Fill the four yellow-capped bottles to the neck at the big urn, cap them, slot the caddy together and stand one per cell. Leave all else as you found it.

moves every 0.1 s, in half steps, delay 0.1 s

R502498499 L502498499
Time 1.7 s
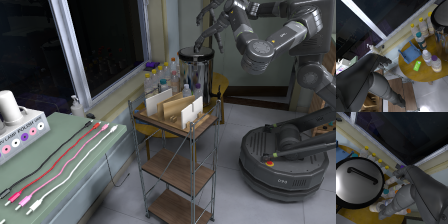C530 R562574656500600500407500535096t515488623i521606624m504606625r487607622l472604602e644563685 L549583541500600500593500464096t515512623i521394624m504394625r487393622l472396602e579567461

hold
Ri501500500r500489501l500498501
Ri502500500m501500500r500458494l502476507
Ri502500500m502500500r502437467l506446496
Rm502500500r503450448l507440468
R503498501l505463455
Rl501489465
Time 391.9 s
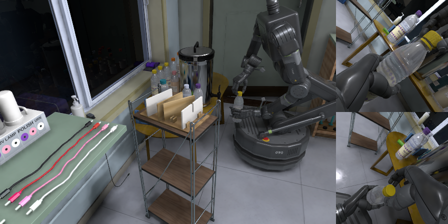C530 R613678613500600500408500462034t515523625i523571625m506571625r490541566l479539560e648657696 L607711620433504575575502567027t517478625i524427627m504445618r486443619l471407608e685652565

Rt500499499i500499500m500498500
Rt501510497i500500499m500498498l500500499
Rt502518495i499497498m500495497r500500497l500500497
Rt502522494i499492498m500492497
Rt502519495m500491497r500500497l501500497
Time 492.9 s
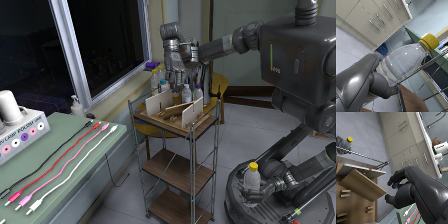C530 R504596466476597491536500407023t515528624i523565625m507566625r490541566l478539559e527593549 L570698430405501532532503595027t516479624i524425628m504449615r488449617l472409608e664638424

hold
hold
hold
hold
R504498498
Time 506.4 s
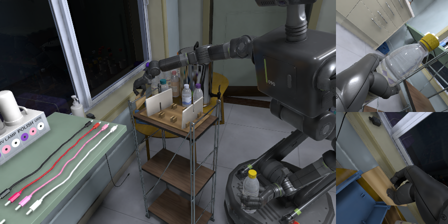C530 R449665597499597523401496511000t518543622i522560624m504557622r490541566l478539559e550599579 L570708430405501532532503595027t516479624i524425628m504449615r488449617l472409608e664648424

R502502499
hold
hold
hold
R500500500499500498500
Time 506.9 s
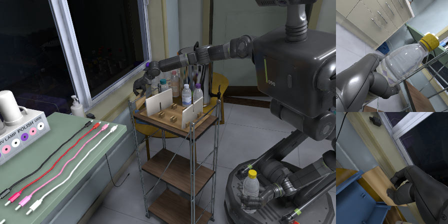C530 R449666597499597524401496511000t518543622i522560624m504557622r490541566l478539559e549599579 L570708430405501532532503595027t516479624i524425628m504449615r488449617l472409608e664648424

hold
R502502499
R502502499502500499500
R501502497
R501504497
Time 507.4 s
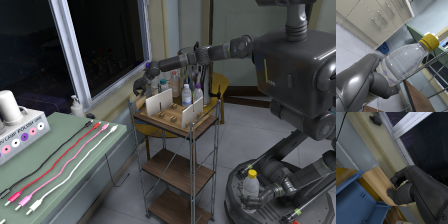C530 R449666597500597523401497511000t518543622i522560624m504557622r490541566l478539559e549600578 L570708430405501532532503595027t516479624i524425628m504449615r488449617l472409608e664648424

hold
hold
hold
R501506497
R503512496502500499500
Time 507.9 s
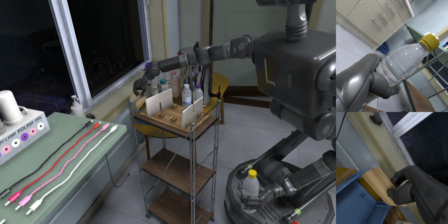C530 R449667597500597524401497511000t518543622i522560624m504557622r490541566l478539559e549600578 L570708430405501532532503595027t516479624i524425628m504449615r488449617l472409608e664648424

R502518495
R502522495504500498500
R503530496
R503536496
R503540496
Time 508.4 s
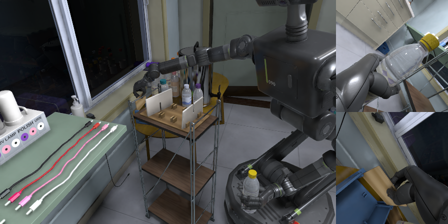C530 R449669597500597525401497511000t518543622i522560624m504557622r490541566l478539559e548602577 L570708430405501532532503595027t516479624i524425628m504449615r488449617l472409608e664648424

R501540497
R501540497
R503540496
R503540496
R504540498
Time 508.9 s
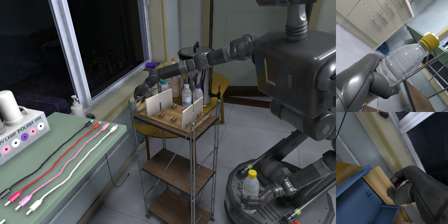C530 R449678597500597525401498511000t518544622i522560624m504557622r490541566l478539559e546607573 L570708430405501532532503595027t516479624i524425628m504449615r488449617l472409608e664648424

R503538496
R503532496
R503522496
hold
hold
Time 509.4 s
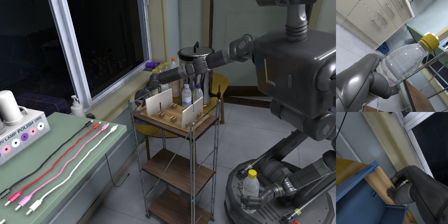C530 R449686597500597525401498511000t518544622i522560624m504557622r490541566l478539559e545611569 L570708430405501532532503595027t516479624i524425628m504449615r488449617l472409608e664648424

hold
hold
R501506497
R501510497
R501514497
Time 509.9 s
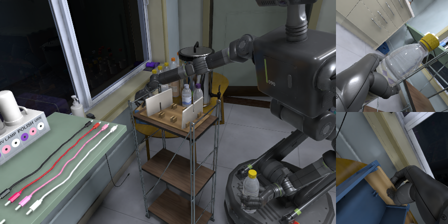C530 R449686597500597526401498511000t518544622i522560624m504557622r490541566l478539559e545612569 L570708430405501532532503595027t516479624i524425628m504449615r488449617l472409608e664648424

R504516498
R504518498
R503520496
hold
hold
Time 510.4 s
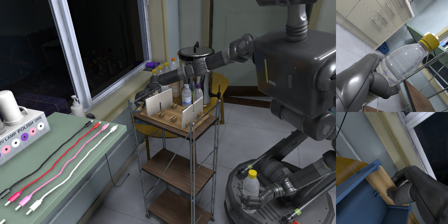C530 R449688597500597526401497511000t518543622i522560624m504557621r490541566l478539559e544613567 L570708430405501532532503595027t516479624i524425628m504449615r488449617l472409608e664648424

hold
Rt501511495i499493498m500495498
Rt500504498i500498499m500498499
Rt500499500i500501500m500501500
Rt500499500i500501500m500501500
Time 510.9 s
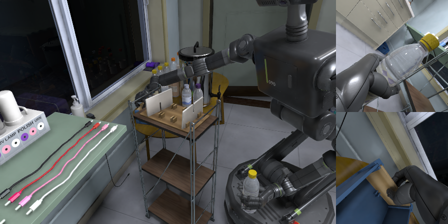C530 R449689597500597526401498511001t518543622i521560624m504557622r490541566l478539559e543613567 L570708430405501532532503595027t516479624i524425628m504449615r488449617l472409608e664648424

Rt500498500i500501500m500502500
Rt500498500i500502500m500502500
R502496499t500491501i500506500m500507501
Rt499485502i501510501m501510502
Rt498486502i502508501m502509503
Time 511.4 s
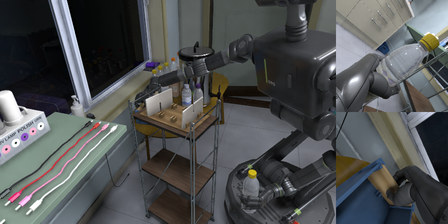C530 R449690596501597526401498511010t518539622i522564624m504562622r490541566l478539559e543613567 L570708430405501532532503595027t516479624i524425628m504449615r488449617l472409608e664648424

Rt498490501i502503500
Ri501499500
Ri500499500
hold
R502492499
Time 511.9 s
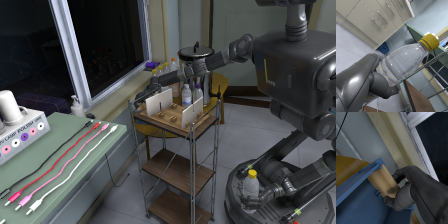C530 R449690596501597526401498511032t516524624i524571625m506570625r490541566l478539559e543613567 L570708430405501532532503595027t516479624i524425628m504449615r488449617l472409608e664648424

R502486499
R503476496
R503466494500498500500
R503452485500492500500
R502442474500486500500
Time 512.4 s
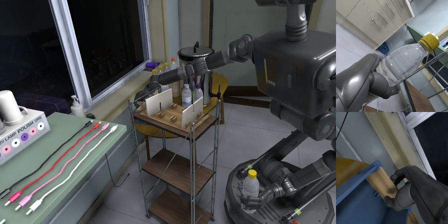C530 R449686596501597525401498511032t516524624i523571625m506570625r490541566l478539559e545612569 L570708430405501532532503595027t516479624i524425628m504449615r488449617l472409608e664648424

R503432458500478500500e520452542
R505428445500472500500
R507424433502464499500
R508424426500460500500
R508422421500458500500
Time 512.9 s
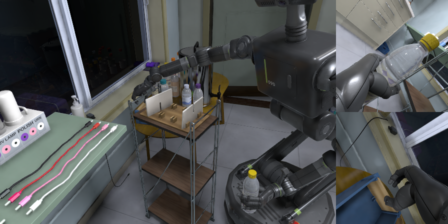C530 R450671586495596526400498491032t516524624i523571625m506570625r490541566l478539559e550600579 L570708430405501532532503595027t516479624i524425628m504449615r488449617l472409608e664648424

R508422421500458500500
R505422420502460499500
R506422422500460500500
R508422421499458498500
R511422422499458498500
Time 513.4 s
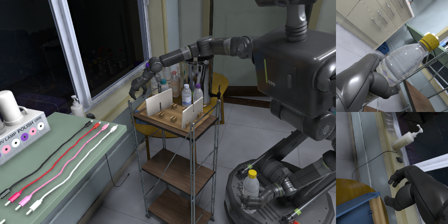C530 R450653567487596524409498458032t516524624i523571625m506570625r490541566l478539559e552588583 L570708430405501532532503595027t516479624i524425628m504449615r488449617l472409608e664648424

R515422422500458500500
R520420422500460500500
R529418421502458499500
R533418421502460499500
R536416422503458501500
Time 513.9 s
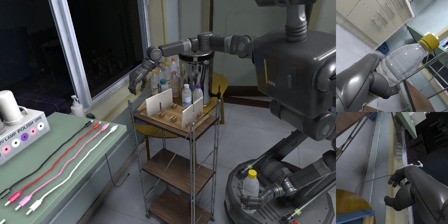C530 R454634548480596519429499429032t516524624i523571625m506570625r490541566l478539559e551582584 L570708430405501532532503595027t516479624i524425628m504449615r488449617l472409608e664648424

R537416421500458500500
R539418420500458500500
R542422421502460499500
R546430424502460499500
R549438426502460499500
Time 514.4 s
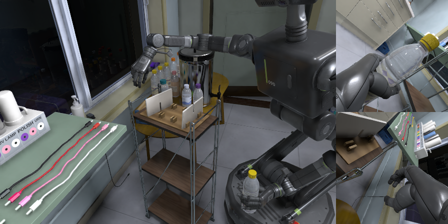C530 R463615528474596512458500409032t516524624i523571625m506570625r490541566l478539559e548584582 L570708430405501532532503595027t516479624i524425628m504449615r488449617l472409608e664648424

R557448429502458499500
R561454431502458499500
R564460432502458499500
R565462431502460499500
R565464431502460499500
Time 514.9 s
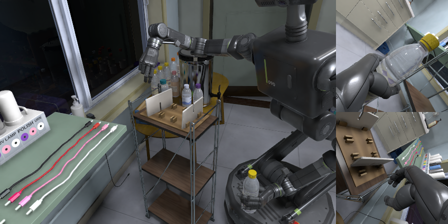C530 R474603513471596505488502401032t516524624i523571625m506570625r490541566l478539559e541589577 L570708430405501532532503595027t516479624i524425628m504449615r488449617l472409608e664648424

R566464433502458499500
R566470433502458499500
R566474433502458499500
R566484433502460499500e464508458
R566494433504460498500e466508457
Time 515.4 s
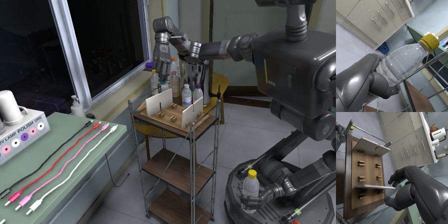C530 R490596496471596497523504403032t516524624i523571625m506570625r490541566l478539559e532592567 L570708430405501532532503595027t516479624i524425628m504449615r488449617l472409608e664648424

R565508431504460498500
R565516431503458501500
R565522431502460499500
R565524431502460499500
R561524436504462498500
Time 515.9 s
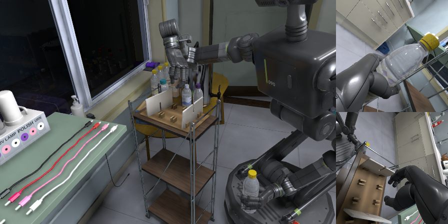C530 R507597477474596489557506418032t516524624i523571625m506570625r490541566l478539559e524596556 L570708430405501532532503595027t516479624i524425628m504449615r488449617l472409608e664648424

R557522440502464499500
R548518450502470499500
R540514461502476499500
R525508475502486499500
R512502489500494500500
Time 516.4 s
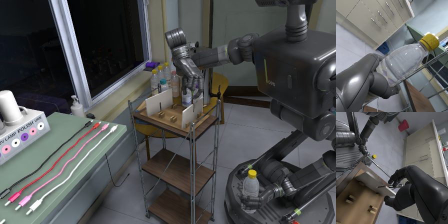C530 R519603464478596485577507437032t516524624i523571625m506570625r490541566l478539559e518601542 L570708430405501532532503595027t516479624i524425628m504449615r488449617l472409608e664648424

hold
hold
R502510499
R505524497499498503500
R505534497
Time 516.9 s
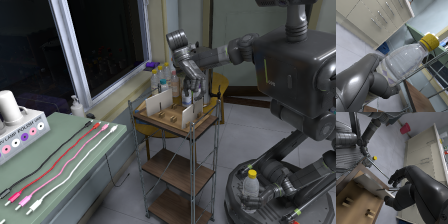C530 R521603462479596484579507439032t516524624i523571625m506570625r490541566l478539559e518602541 L570708430405501532532503595027t516479624i524425628m504449615r488449617l472409608e664648424

R504534498
R502532499
R504530498
R502526499
R503522501
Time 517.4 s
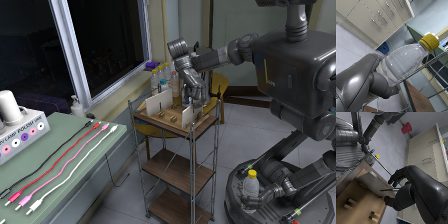C530 R521612462478596484579508440032t516524624i523571625m506570625r490541566l478539559e521606543 L570708430405501532532503595027t516479624i524425628m504449615r488449617l472409608e664648424

R502512499
hold
R502498499
hold
hold
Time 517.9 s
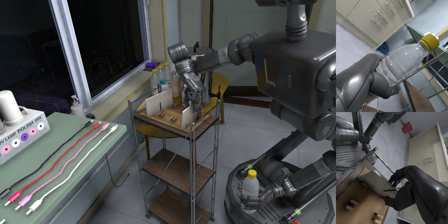C530 R521616462478596484579508440032t516524624i523571625m506570625r490541566l478539559e522607544 L570708430405501532532503595027t516479624i524425628m504449615r488449617l472409608e664648424

Rt500507501i499496500m498496501
Rt501514498i499492498m498492497
Rt501515497i499492498m499492497
Rt502516496i499492498m500492497
Rt502513497i499492497m500492496
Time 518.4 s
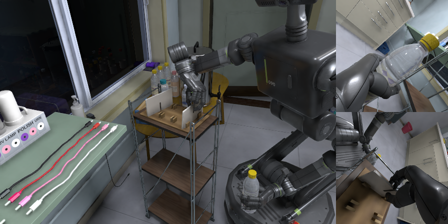C530 R521616462478596484579508440017t516533623i522565624m504565624r490541566l478539559e522607545 L570708430405501532532503595027t516479624i524425628m504449615r488449617l472409608e664648424

Rt502511497i499492497m500492496
Rt501512496i499492497m501493496
Rt501514495i500492497m501493496
Rt501515493
Rt501515493m500493496
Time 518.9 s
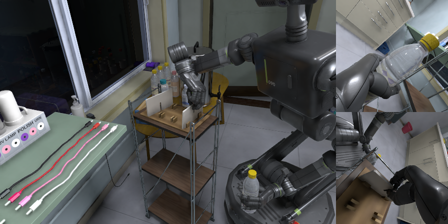C530 R521616462478596484579508440000t517543622i522558622m505558621r490541566l478539559e522607545 L570708430405501532532503595027t516479624i524425628m504449615r488449617l472409608e664648424

hold
hold
R502484499
R504470498
R503458496
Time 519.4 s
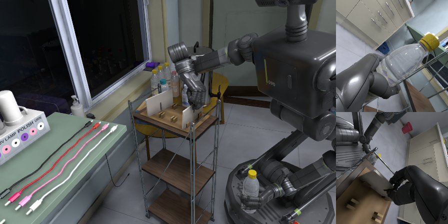C530 R521616462478596484580508440000t517543622i523558622m504558620r490541566l478539559e522607544 L570708430405501532532503595027t516479624i524425628m504449615r488449617l472409608e664648424

R504454498
R502456499
R502460499
R502476499
R502488499
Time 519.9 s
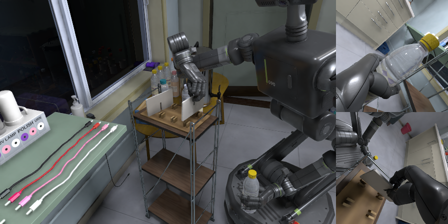C530 R521605462478596483579508440000t517543622i523559622m504558620r490541566l478539559e519603541 L570708430405501532532503595027t516479624i524425628m504449615r488449617l472409608e664648424

hold
hold
R503486519500508500500
R502474542500518500500
R502462564498526501500
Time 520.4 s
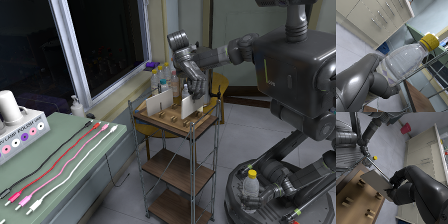C530 R521604463478596484579508439000t517543622i523559622m504558620r490541566l478539559e518602542 L570708430405501532532503595027t516479624i524425628m504449615r488449617l472409608e664648424

R502458576498532501500
R501452588498536501500
R498450594499540498500
R490452596499540498500
R482460593499540498500
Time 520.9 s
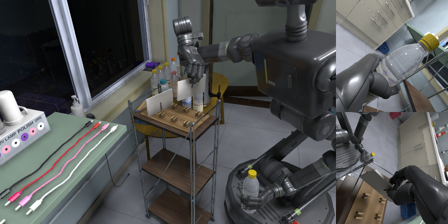C530 R521595480474596488562507422000t517543622i523559622m504558620r490541566l478539559e527594562 L570708430405501532532503595027t516479624i524425628m504449615r488449617l472409608e664648424

R468468589500540500500
R459476585500538500500
R449482579500536500500e571460557
R441488577500536500500e542500528
R435494578500538500500e515536503
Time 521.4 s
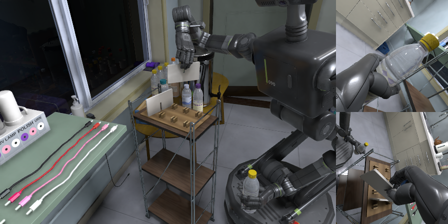C530 R513587504472596497530505405000t517543622i523559622m504558620r490541566l478539559e547582582 L570708430405501532532503595027t516479624i524425628m504449615r488449617l472409608e664648424

R432498581500540500500
R434502580500540500500
R436508575500542500500
R438518567502542499500
R441528559502542499500
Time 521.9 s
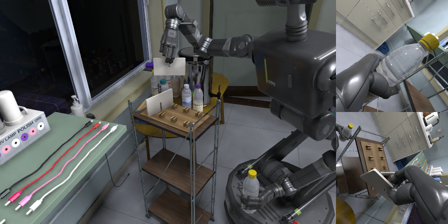C530 R497587524473596504498504400000t517543622i523559622m504558620r490541566l478539559e549591581 L570708430405501532532503595027t516479624i524425628m504449615r488449617l472409608e664648424

R444538552500542500500
R447542549500542500500
R447544546500542500500
R449544545500542500500
R449546545501542502500
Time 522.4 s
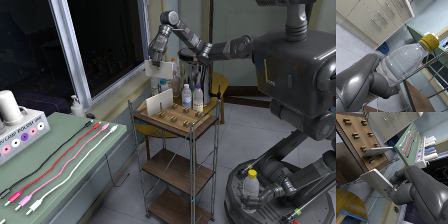C530 R484596538477597513464504407000t517543622i523559622m504558620r490541566l478539559e551598580 L570708430405501532532503595027t516479624i524425628m504449615r488449617l472409608e664648424

R449544545501540502500
R449544545500540500500
R447544546500542500500
R447546546500542500500
R449544545501542502500
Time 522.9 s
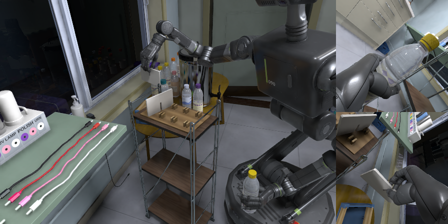C530 R473606549483597519437504423000t517543622i523559622m504557619r490541566l478539559e553603579 L570708430405501532532503595027t516479624i524425628m504449615r488449617l472409608e664648424

R449544545501540502500
R449544545499540503500
R455548547498542501500
R466552547500542500500
R478556548500542500500
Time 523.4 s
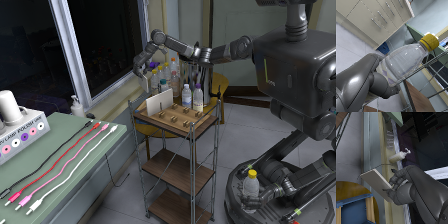C530 R460619562491597523412503452000t517543622i523559622m504557619r490541566l478539559e552604578 L570708430405501532532503595027t516479624i524425628m504449615r488449617l472409608e664648424

R492564549500540500500
R507572551500540500500
R519578553501540502500
R528582553501542502500
R530582552500542500500
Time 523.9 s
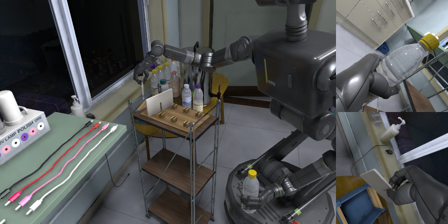C530 R459636575500597524401504485000t517543622i523559622m504557619r490541566l478539559e555611576 L570708430405501532532503595027t516479624i524425628m504449615r488449617l472409608e664648424

R529578550500540500500
R526574549500536500500
R524564541500532500500
R521554536500528500500
R515538524500520500500
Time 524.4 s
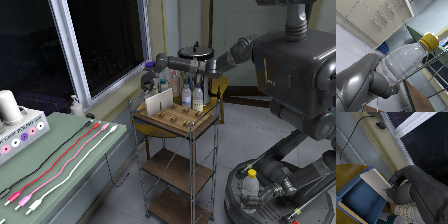C530 R466655587507597523401503516000t517543622i523559622m504557619r490541566l478539559e563621573 L570708430405501532532503595027t516479624i524425628m504449615r488449617l472409608e664648424

R508518511
hold
hold
hold
hold
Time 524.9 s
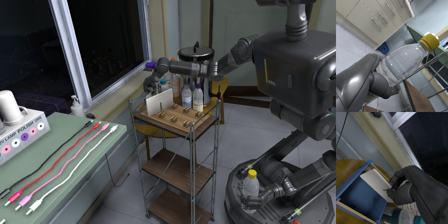C530 R468660591509597522403504525000t517543622i523559622m504557619r490541566l478539559e564623572 L570708430405501532532503595027t516479624i524425628m504449615r488449617l472409608e664648424

R500496500
R500498500500498500500
R500502500500496500500
R500508500501492497500
R502514499501492497500
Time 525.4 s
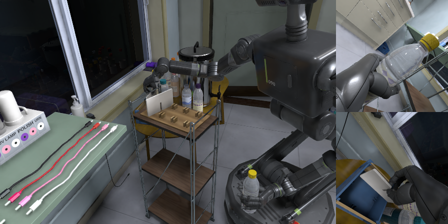C530 R468660591509597522403504524000t517543622i523559622m504557619r490541566l478539559e564623572 L570708430405501532532503595027t516479624i524425628m504449615r488449617l472409608e664648424

R502516499
R501518497
R499518498
R499518498
R502518499
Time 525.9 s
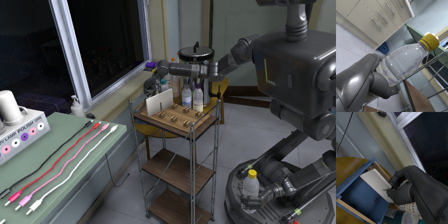C530 R468665591509597522402505520000t517543622i523559622m504557619r490541566l478539559e564624572 L570708430405501532532503595027t516479624i524425628m504449615r488449617l472409608e664648424

R502522499
R502524499
R502520499
R502514499
hold
